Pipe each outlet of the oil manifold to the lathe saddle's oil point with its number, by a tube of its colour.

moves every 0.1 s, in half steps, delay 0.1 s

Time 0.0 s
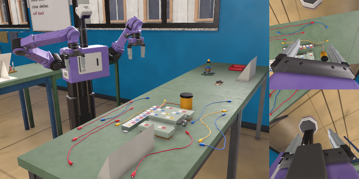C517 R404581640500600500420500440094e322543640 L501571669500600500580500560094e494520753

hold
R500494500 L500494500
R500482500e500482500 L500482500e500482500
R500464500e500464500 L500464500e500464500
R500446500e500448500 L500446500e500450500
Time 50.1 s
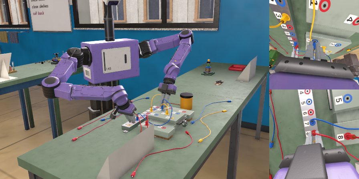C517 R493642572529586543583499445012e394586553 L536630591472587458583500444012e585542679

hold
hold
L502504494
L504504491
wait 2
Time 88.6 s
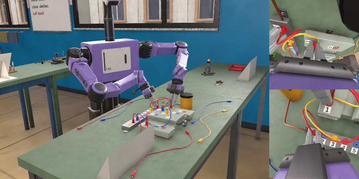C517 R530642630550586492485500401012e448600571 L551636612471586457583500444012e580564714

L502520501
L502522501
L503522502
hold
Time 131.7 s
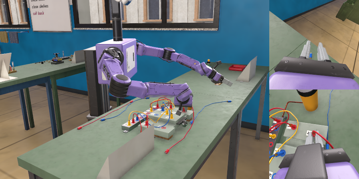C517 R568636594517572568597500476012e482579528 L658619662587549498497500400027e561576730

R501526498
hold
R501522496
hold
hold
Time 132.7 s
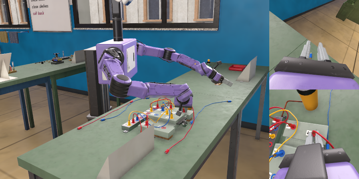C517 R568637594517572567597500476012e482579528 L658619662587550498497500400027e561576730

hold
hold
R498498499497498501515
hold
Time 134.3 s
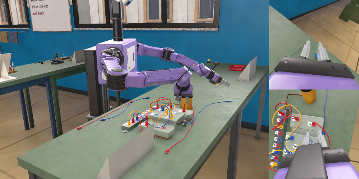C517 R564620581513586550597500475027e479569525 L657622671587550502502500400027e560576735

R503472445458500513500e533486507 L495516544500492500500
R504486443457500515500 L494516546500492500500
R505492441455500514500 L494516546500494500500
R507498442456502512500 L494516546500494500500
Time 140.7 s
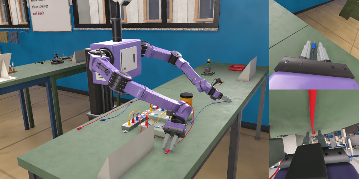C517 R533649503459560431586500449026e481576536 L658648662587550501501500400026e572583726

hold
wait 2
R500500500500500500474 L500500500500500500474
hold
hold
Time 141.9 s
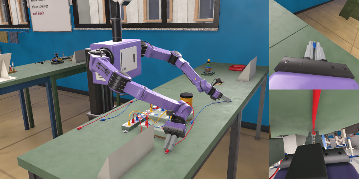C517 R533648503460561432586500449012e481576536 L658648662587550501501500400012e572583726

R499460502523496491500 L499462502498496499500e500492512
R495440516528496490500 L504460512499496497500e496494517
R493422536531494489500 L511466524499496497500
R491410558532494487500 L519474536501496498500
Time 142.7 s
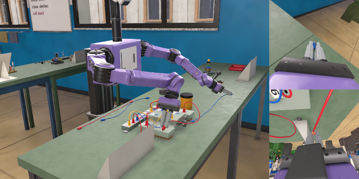C517 R530624518474586455590505457012e464563527 L663638672588548505505500400012e571579732

R484450604534494489500 L532488564
R482456608534494489500e472480496 L532490564501496498500
R483460611535494490500e472488496 L534490568501496498500
R482468612535494490500e478494497 L534492565499496497500
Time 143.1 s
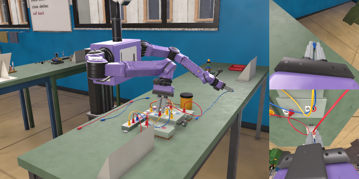C517 R526614539483595475593507463012e456557525 L669636685588547508508500400012e569576737

R483472613535494490500e476494496 L536492569499494497500
R482476615535494490500e482496498 L534492568
R482478615535494490500e481500497 L535492571501496498500
R482484615536494488500e482506498 L534492568502496497500
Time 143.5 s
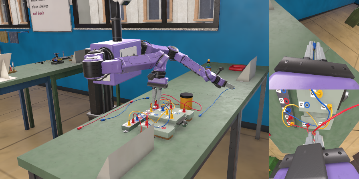C517 R523610557490599493594508467012e453557525 L675635696588546510511500401012e568575739

R482488612536494488500e487514498 L536492566501494496500
R483496611535494487500 L534492568e495500508
R484504609534494489500 L534492568499496497500
R483520606535494487500 L534494568501496498500
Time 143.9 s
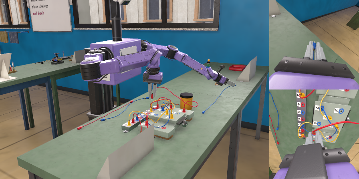C517 R520608577497599514596506473012e451558525 L681633708589544513514500401012e567574741

R485532603536494488500 L536492566501496498500
R486554594536494488500 L534492565499494497500
R487572585535492487500 L533492562
R488588573535492487500 L532492561499496497500
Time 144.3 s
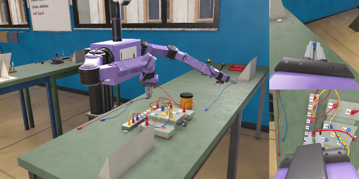C517 R517614595503594535597505478012e449564525 L687632721589543515517500401012e567574741

R489594560535494487500 L529492557501496498500
R495588537531496489500 L526492555501494498500
R496574517525496490500e468542508 L525494550
R499556504517496492500e477530506 L522496543501496498500
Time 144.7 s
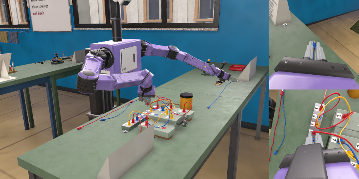C517 R516630604508584553599502483012e445572526 L693631731589542518520500402012e568574739

R498542499512498496500 L519496534
R500524500507500497500 L510498521499498497500
hold
hold
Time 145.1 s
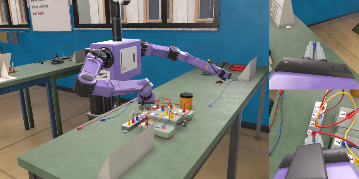C517 R516637604509580560599500484012e442577527 L696630737589541519521500402012e570575736

hold
hold
L487498484499498504500
L473496468496498509500e489488528
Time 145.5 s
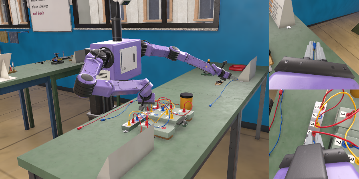C517 R515637605509580560599500484012e441577527 L695630737589541519521500402012e570575736

L455492452494496517500
L443490444491496521500
L431490434489496524500
L426492427489496524500
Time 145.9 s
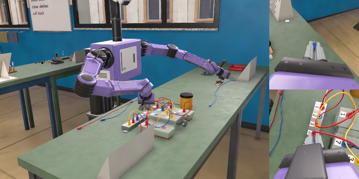C517 R515637605509580560599500484012e441577527 L687629728584550519524498403012e567572741

L420492421488496526500
L417492419491496525500
L412490419491494525500e489488517
L409490417491494525500e493494510
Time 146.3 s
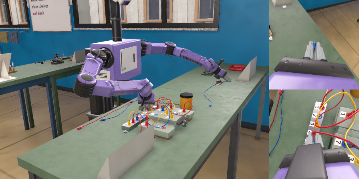C517 R515637605509580560599500484012e441577527 L673628714575563517527495404012e564567747

L407488415488494526500
L407490413488494526500
L406490410488494526500
L404490409491496525500
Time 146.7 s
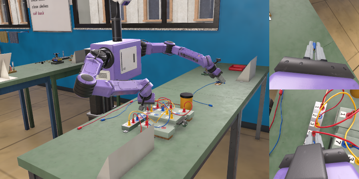C517 R515637605509580560599500484012e441577527 L656625698564575515531492405012e563566749

L405488407491496525500
L405488407491494525500e516500475
L405488407490494527500
L406490405490494527500
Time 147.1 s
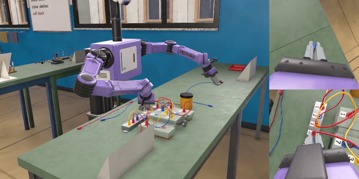C517 R515637605509580560599500484012e441577527 L639623682552585512535491407012e566564746

L409488402488494526500
L410488400489494524500
L411488399489494524500e527496448
L413488400491496525500e528496439
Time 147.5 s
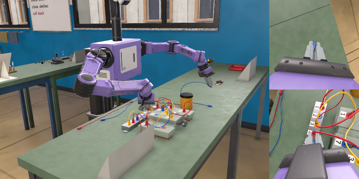C517 R515637605509580560599500484012e442577527 L623621664538592507539490409012e570563739

L415486399490496527500e525496440
L416484398488494526500e524492434
L417486396489494524500e522494430
L417488396489494524500e520492422
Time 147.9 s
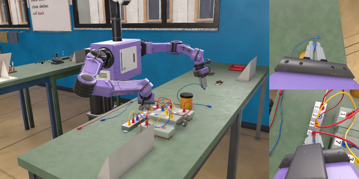C517 R515637605509580560599500484012e441577527 L608619645523597501544491411012e575562728

L420486395489496524500e516492420
L422488396489496524500e511494424
L423486395489496524500e508500419
L423488395489494524500e503504418
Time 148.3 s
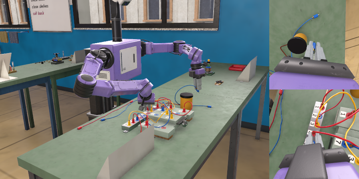C517 R515637605509580560599500484012e441577527 L593616626509600496547492412012e578561713

L425488396489494524500e499504421
L425490399489496524500e495506420
L427492400487496523500e492508425
L428494402486496525500e488512430
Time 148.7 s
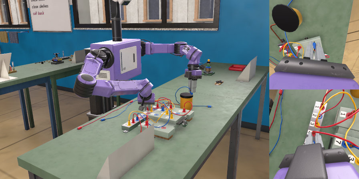C517 R515637605509580560599500484012e442577527 L580614607494599490551494414012e578561698

L428496405486494525500e485516428
L430498409489494524500e481520430
L435506417489494524500
L439512425489494524500
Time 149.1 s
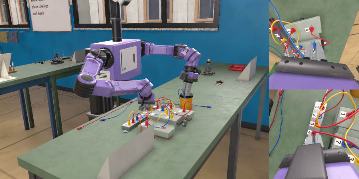C517 R515637605509580560599500484012e441577527 L567614589479596482555496416012e576564685

L449520436487494523500
L459530449487496523500
L475544472489496521500e489548491
L490554489491496518500e492554505
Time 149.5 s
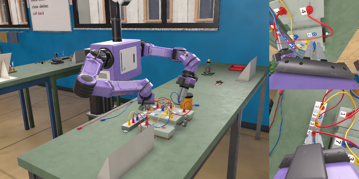C517 R515637604509580560599500484012e441577527 L558618578466591475558499418012e572568676

L500550500494496513500
L502540501496498507500
L502522501498498503500
hold
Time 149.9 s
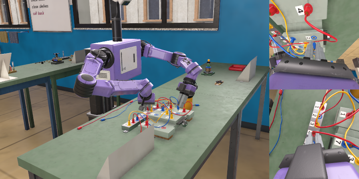C517 R516637605509580560599500484012e441577527 L557626577460587471559500419012e571576677

hold
hold
hold
hold
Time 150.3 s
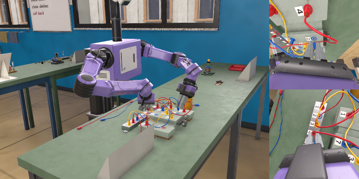C517 R515637605509580560599500484012e441577527 L557627577460587470560500420012e571577677

hold
hold
R500506500 L496508502500502500500
R500514500500498500500 L495516504
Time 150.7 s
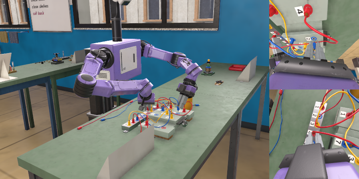C517 R515637605509580560599500484012e441577527 L557627577460587470560500420012e571577677

R500518500 L495520504
R500516500 L499518502
R500514500 L502516501
R498514499 L500516500
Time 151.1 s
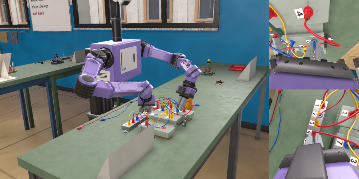C517 R515640605509580560599500485012e442578527 L557630578459587471559500419012e571578677

R499518497 L502516501
R499522497497500501500 L502518501
R499522497 L503518499
hold
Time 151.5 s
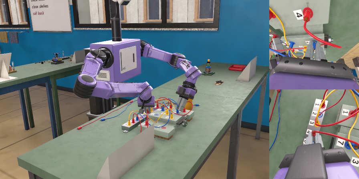C517 R515641605510579560599499485012e442578527 L557631578459586470559499419012e571579677

hold
hold
hold
hold
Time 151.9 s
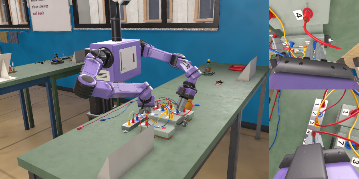C517 R515641605510579560599499485012e442578527 L557631578459586470559500419012e571579677

R499516497 L503520499
R501518496 L503524499
R501522496 L504528498
R501522496 L506528499
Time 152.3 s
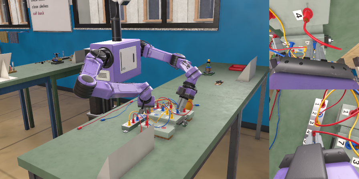C517 R515642605510579560599499485012e442578527 L557632578459586469559499419012e571579677

R501520496 L506526499
hold
hold
R499508497 L503510499
